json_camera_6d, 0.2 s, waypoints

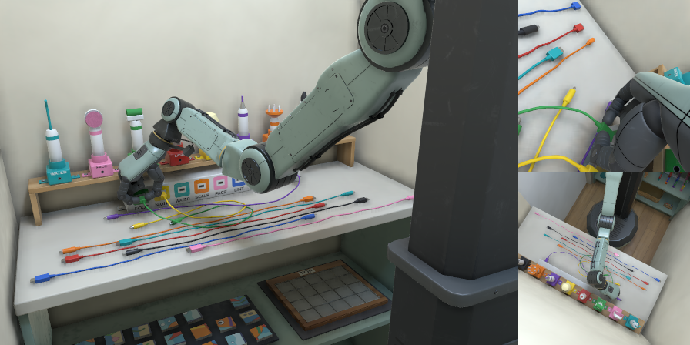R -313 78 1221, -4 84 54, -89 22 -41, 3, tips 23 41 128, 24 72 130, 8 54 75, -14 52 67. Base. Camera 533, -2 -94 -35
{"arm": {"position": [-0.313, 0.078, 1.221], "rotation": [0.462, 0.494, -0.737, -0.886, 0.222, -0.406], "gripper": 0.003, "thumb": [0.023, 0.041, 0.128], "index": [0.024, 0.072, 0.130], "middle": [0.008, 0.054, 0.075], "ring": [-0.014, 0.052, 0.067]}, "base": [0.000, 0.000, 0.000]}

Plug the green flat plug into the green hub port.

{"arm": {"position": [-0.312, 0.077, 1.224], "rotation": [0.461, 0.496, -0.736, -0.887, 0.221, -0.406], "gripper": 0.000, "thumb": [0.024, 0.051, 0.123], "index": [0.026, 0.060, 0.125], "middle": [0.008, 0.054, 0.075], "ring": [-0.015, 0.053, 0.066]}, "base": [0.000, 0.000, 0.000]}
